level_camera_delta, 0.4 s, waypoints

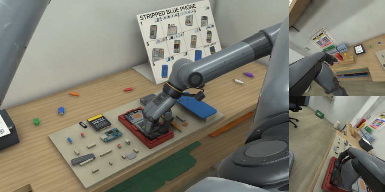R 45 629 741, 2 100 -2, -89 0 -45, 0, tips 17 36 108, 25 55 109, 6 44 67, -13 42 60. L -257 215 367, 0 100 0, 90 0 -43, 96, tips 17 13 122, 29 -106 123, 6 -107 125, -18 -107 121. Base. Camera 662, 0 55 84, 100 -1 0

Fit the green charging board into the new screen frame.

R484483504500499500503t500495500i500506500m500500503r500499503 L500500500 B500500500
